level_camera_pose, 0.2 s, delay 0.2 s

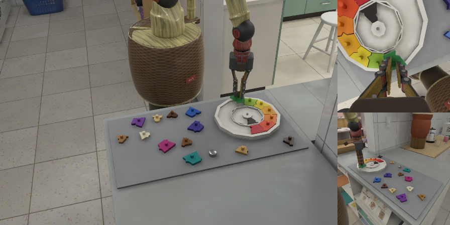R 246 846 1232, 0 100 0, -99 0 16, 10. Base. Camera 922, -3 60 80, 100 6 0
R561711558500600500401500516010 B500500500

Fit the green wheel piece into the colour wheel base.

R561713558500600499401500516007
